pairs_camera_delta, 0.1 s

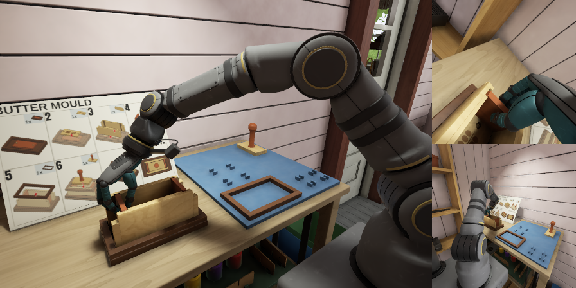R -198 130 493, 0 94 35, -83 19 -53, 8, tips 13 27 104, 18 48 105, 3 48 105. Base. Camera 382, 0 -94 -35

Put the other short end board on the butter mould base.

position x=+0 y=+0 z=+0 grip=+4 thumb thumb_x=+0 thumb_y=-2 thumb_z=+0 index index_x=+0 index_y=+3 index_z=+0 middle middle_x=+0 middle_y=+3 middle_z=+0 | base forward=+0 left=+0 turn_left=+0.0
